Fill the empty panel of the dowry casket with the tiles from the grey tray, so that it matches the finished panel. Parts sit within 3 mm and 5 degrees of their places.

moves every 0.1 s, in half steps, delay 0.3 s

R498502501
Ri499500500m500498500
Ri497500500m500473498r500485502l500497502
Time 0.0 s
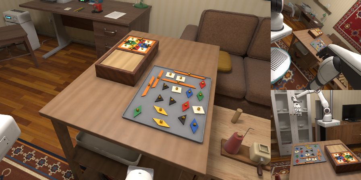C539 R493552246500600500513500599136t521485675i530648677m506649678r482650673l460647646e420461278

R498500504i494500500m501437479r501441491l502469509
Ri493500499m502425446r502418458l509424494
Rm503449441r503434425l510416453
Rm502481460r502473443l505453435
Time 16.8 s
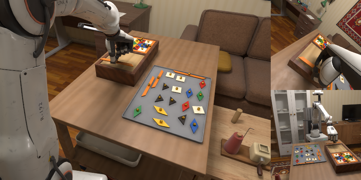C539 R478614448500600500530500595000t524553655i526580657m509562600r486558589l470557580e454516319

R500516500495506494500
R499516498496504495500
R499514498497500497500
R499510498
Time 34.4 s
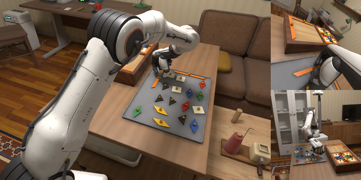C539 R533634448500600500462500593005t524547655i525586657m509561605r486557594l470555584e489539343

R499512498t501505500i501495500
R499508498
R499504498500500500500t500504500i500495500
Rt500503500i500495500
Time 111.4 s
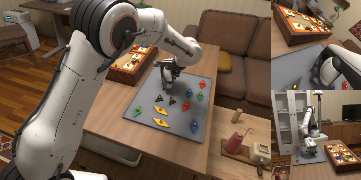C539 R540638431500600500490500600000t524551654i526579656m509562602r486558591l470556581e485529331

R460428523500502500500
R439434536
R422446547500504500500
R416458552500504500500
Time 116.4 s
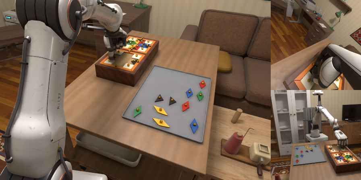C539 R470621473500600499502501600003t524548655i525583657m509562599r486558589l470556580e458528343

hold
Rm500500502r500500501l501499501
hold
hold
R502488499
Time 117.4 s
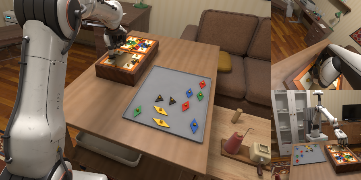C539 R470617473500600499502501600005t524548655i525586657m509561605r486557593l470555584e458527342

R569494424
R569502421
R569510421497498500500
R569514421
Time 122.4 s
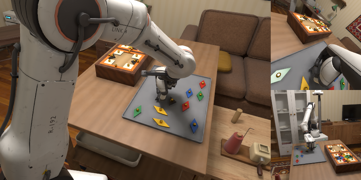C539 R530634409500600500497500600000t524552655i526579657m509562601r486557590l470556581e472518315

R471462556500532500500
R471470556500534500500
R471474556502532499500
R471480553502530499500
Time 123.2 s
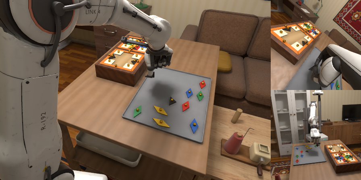C539 R520617428500600499532501595000t525551655i526578657m509562600r486558589l470556580e463515315

R469488557502534499500
R467486564502536499500
R467488564502536499500
R466490565500536500500
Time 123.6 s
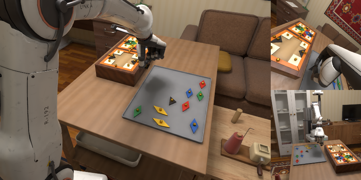C539 R513613440500600500554500584000t525551655i526578657m509562600r486558589l470556580e461517320

R466492562500536500500
R467494564502536499500
R467496564500536497500
R466498565499534498500
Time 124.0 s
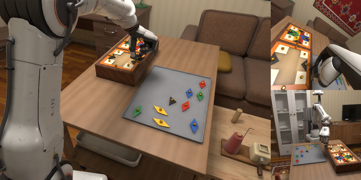C539 R506611454500600500575500567000t525551655i526578657m509562600r486558589l470556580e459521332

R466502565500534500500
R468508561500534500500
R471514553500534500500
R478518542500528500500
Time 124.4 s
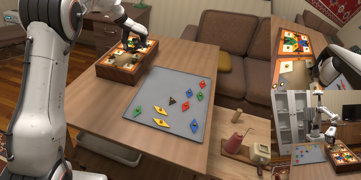C539 R499609468500600500590500544000t525551655i526578657m509562600r486558589l470556580e457531348

R486522527500520500500
R493522511500514500500
R498516501500508500500
R502510499
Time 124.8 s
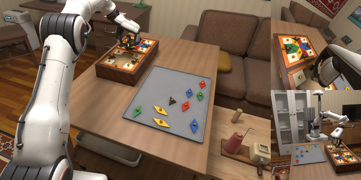C539 R492611480500600500598500520000t525551655i526578657m509562600r486558589l470556580e454549365

hold
hold
hold
hold
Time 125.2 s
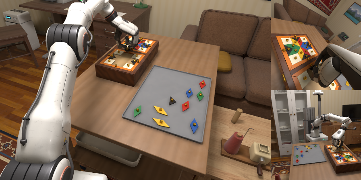C539 R491614482500600500599500513000t525551655i526578657m509562600r486558589l470556580e453556370

hold
R502500496
hold
R502500496
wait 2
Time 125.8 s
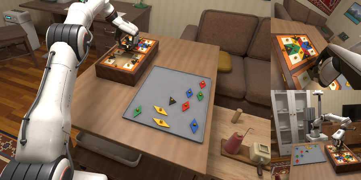C539 R491614482500600500599500513000t525551655i526578657m509562600r486558589l470556580e453556370

R502510496501502502500
R502518496
R502522496
R500518497
R500516497
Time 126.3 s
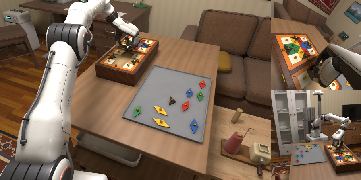C539 R492616482500600500599500512000t525551655i526578657m509562600r486558589l470556580e453556369

R502512499
R503508500
R503506500
R501504502
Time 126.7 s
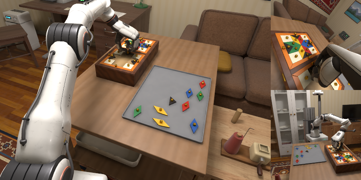C539 R492619482500600500599500512000t525551655i526578657m509562600r486558589l470556580e453555369

Ri500499499
R500502500t500501500i500499500
R500502500t500499500i500501500
Rt500498500i500502500
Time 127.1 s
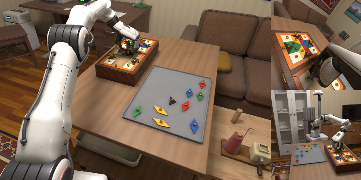C539 R492620482500600500599500512000t524551655i526578657m509562600r486558589l470556580e454556370

Rt500497500
Rt500497500i499503501
Rt500497500i499505501
Rt500499500i499506501
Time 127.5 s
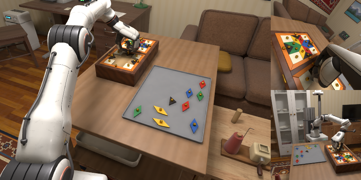C539 R492620483500600501599500512000t524550655i526579656m509562600r486558589l470556580e454557370

hold
Ri500502500m500500501r500500501
Ri500500499m500500503r500500503l500500502
hold
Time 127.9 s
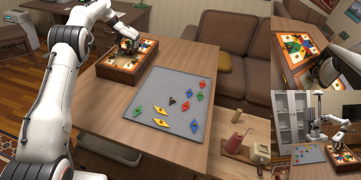C539 R492620483500600500599500512005t524547655i525585657m509562600r486558589l470556580e454557370

Rm500500503r500500503l500500503
Rm500500503
Rr500499502l501499502
R502498496
R503488495
R505476491501502502500
R518468472500508500500
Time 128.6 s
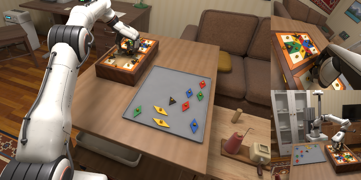C539 R492620483500600500599500512005t524547655i525586657m509561605r486557593l470556584e454557370

R531470450498516501500
R545478429498526501500
R553488414500534500500
R558498407500538500500
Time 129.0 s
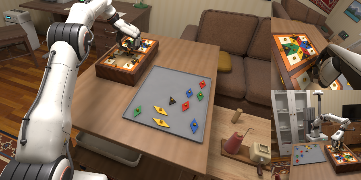C539 R494616480499600501600500510005t524547655i525586657m509561605r486557594l470555585e454554368

R558504407497538500500
R559508406497538500500
R559510406497540500500
R558514407497538500500
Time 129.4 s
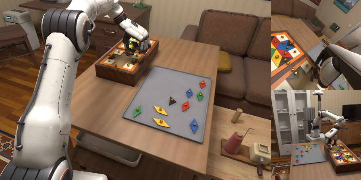C539 R505613464499600502599501487005t524547655i525586657m509561605r486557594l470555585e458543360

R556516408496538498500
R556518408496538498500
R558522410497538500500
R558524410497538500500
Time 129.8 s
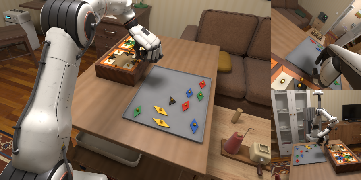C539 R518615444499600502591502459005t524547655i525586657m509561605r486557594l470555585e463536352

R556528408497540500500
R555534413497540500500
R553538417497538500500
R545544429497534500500
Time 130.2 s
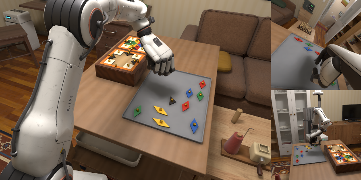C539 R530619425500600501576501435005t524547655i525586657m509561605r486557594l470555585e468533347

R533546443497530500500
R519544466497524500500
R506538485497516500500
R500524494499508498500
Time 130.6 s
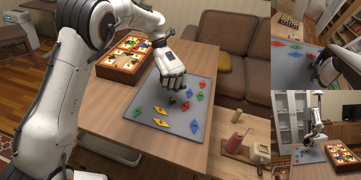C539 R542626408500600501555501417005t524547655i525586657m509561605r486557594l470555585e475533344

R500514497500504500500
hold
hold
hold
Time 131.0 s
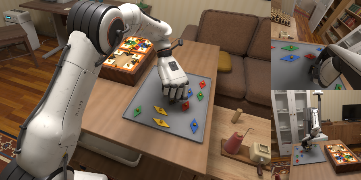C539 R544634403500600500544500410005t524547655i525586657m509561605r486557594l470555585e478536346

hold
hold
R497500500
hold
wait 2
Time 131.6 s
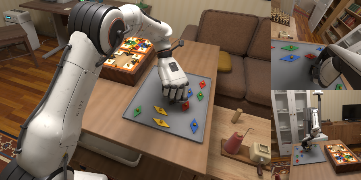C539 R544635403499600500543500410005t524547655i525586657m509561605r486557594l470555585e479536347

R500506500
R500512500
R499516498
R499514498t500503500i500497500
R499510498t500505500i500495500
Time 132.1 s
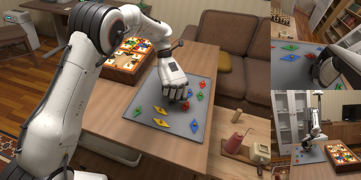C539 R544635404500600500543500410005t524547655i525586657m509561605r486557594l470555585e479537347

R499508498t500505500i501495500
Rt500504500i501495500
Rt500503500i501495500
Rt500503500i500495500
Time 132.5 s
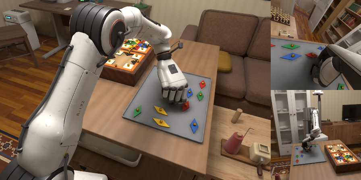C539 R544638404500600500543500410000t524551655i525583657m509561605r486557594l470555585e479537348

Rt500500499i500498499m500501499r500500499l500501499
Rt500500498i500499498m500501497r500501497l500501497
Rm500500496r500501496
R499500498t500503499i500498499l501500497
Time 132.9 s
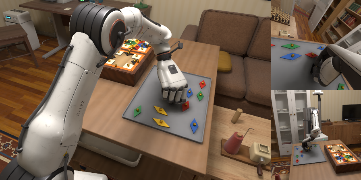C539 R544638404500600500543500410000t524553656i526579658m509561605r486557594l470555585e479538348

R499490498
R499480498
R496468501
R490458506500498500500t501502499m500500499r500500499
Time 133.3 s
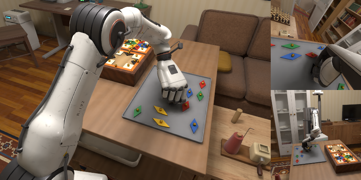C539 R544638404499600500543500410000t524552655i526579657m509562601r486558590l470556581e479538348

R479448515500492500500
R467448523500486500500
R458456530500476500500
R451462535499468498500
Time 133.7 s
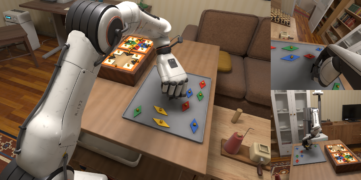C539 R543630405500600500545500410000t524552655i526579657m509562601r486557589l470556581e478536346

R448468538500466500500
R447472539500464500500
R447476539500464500500
R446480538500466500500
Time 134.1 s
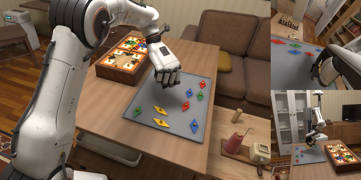C539 R533620412500600500561500421000t524552655i526579657m509562600r486557589l470556581e471531344

R445482541503466500500
R444484542503464500500
R445486541501464502500
R444486542501464502500
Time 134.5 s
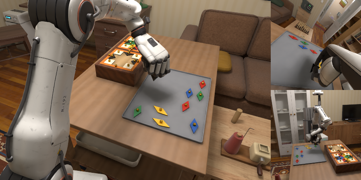C539 R521615421500600499580499440000t524552655i526579657m509562600r486557589l470556581e464528342

R443486540501466502500
R444490539501466502500
R445494541503466500500
R444494542503466500500
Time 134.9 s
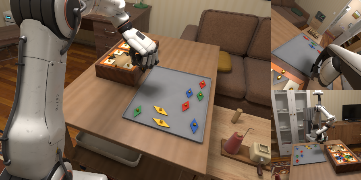C539 R509612430500600499593500464000t524552655i526579657m509562600r486557589l470556581e458525340

R443494540501466502500
R444496542501464502500
R444500542503464500500
R445504541503466500500
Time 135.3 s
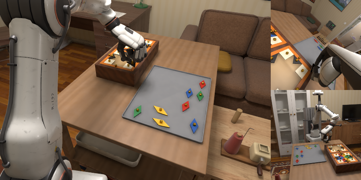C539 R497610439500600499599500489000t525552655i526579657m509562600r486557589l470556581e454524338

R453510534501468502500
R461516528501472502500
R477522516503480503500
R490522506504486502500
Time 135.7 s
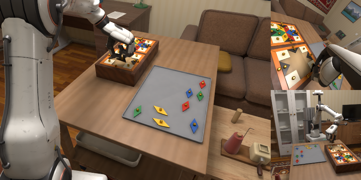C539 R484610448501600499599499516000t525552655i526579657m509562600r486557589l470556581e450524338

R500516500503492500500
R500508497
hold
R502502499501500502500
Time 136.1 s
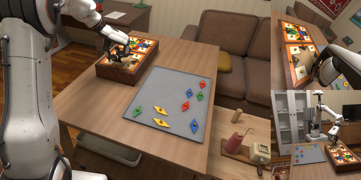C539 R479614452500600500595500530000t525552655i526579657m509562600r486557589l470556581e449524338

hold
hold
hold
hold
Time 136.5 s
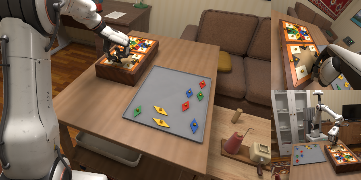C539 R480615452500600500595500531000t525552655i526579657m509562600r486557589l470556581e449524338

hold
R502500496
hold
hold
R502502499
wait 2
R500508500500498500500
R498516501499496498500
R500522500
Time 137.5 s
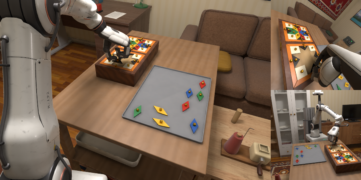C539 R480615452500600500595500531000t525552655i526579657m509562600r486557589l470556581e449524338

R500520497
R500514497501500502500
R500510497
R499508496
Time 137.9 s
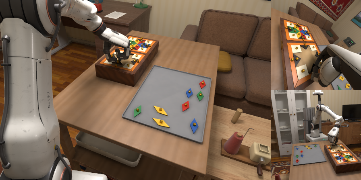C539 R480618452501600499595500532000t525552655i526579657m509562600r486557589l470556581e449524339

R500506494
R499502496
R499502496t499501499
R499502496t500501500i500499500
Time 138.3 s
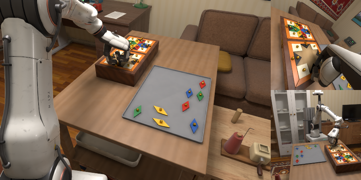C539 R480620452500600500595500532000t525552655i526579657m509562600r486557589l470556581e449524339

Rt500499500i500501500
Ri500502500
Rt500497500i500503500
Rt500496500i499505500m500500501r500500501l500500501
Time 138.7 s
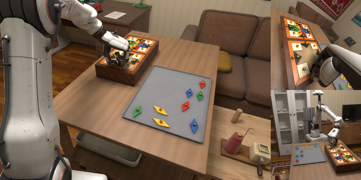C539 R479620451500600500595500532000t524552655i526579657m509562600r486557589l470556581e449524338

Ri499505500m500500503r500500503l500500502
Rl500500503
Ri500501500m499500503r500500503
Rm499500502l500500502
hold
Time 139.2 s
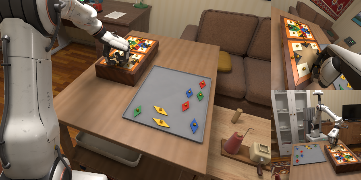C539 R479621451500600500595500532003t524548655i525585657m509561602r486557590l470556582e449524338

Rm500500501
Rl501500500
hold
Rm500501501
R500498497
R500488497
R502474493
R509466477500506500500
R518464456500514500500
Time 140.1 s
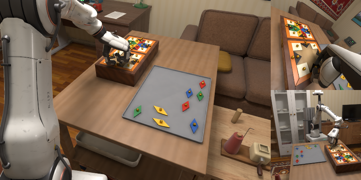C539 R479620451500600500595500532005t524548655i525586657m509562605r486557593l470556584e449524338

R526480431500522500500
R533502412500526500500
R535518405498528501500
R537524404497530500500
